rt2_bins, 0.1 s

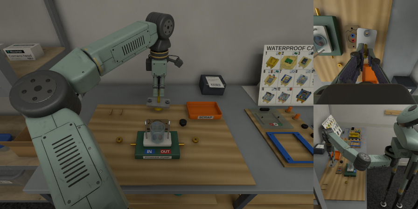R 753 -8 1012, 0 1 -100, 100 0 0, 9. Base. Head 0 39. Camera 242 0 1357, 78 0 -63, 0 -100 0

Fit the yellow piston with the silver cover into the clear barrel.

0 113 129 139 128 128 128 254 128 128 128 128 128
